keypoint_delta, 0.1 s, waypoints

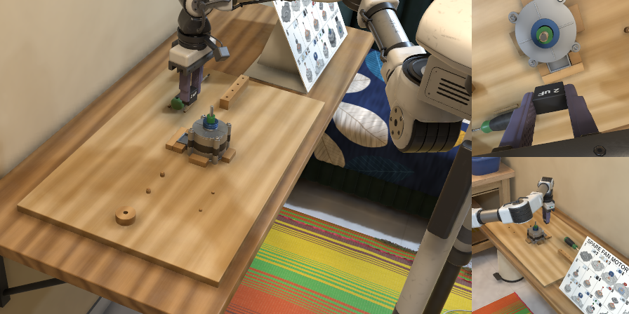R -31 748 1213, 0 100 1, -51 1 -86, 33. Base. Camera 898, 6 60 80, 100 -9 0

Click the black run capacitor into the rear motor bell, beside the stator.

R497563486480501473517500525 B499500500
